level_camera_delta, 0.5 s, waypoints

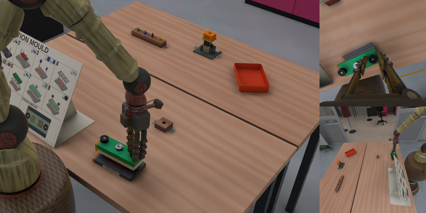R -29 1001 1069, 0 100 0, 56 1 -83, 37. Base. Camera 1100, 3 61 80, 100 -5 0

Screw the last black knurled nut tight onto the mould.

R500498500500375500500 B500500500
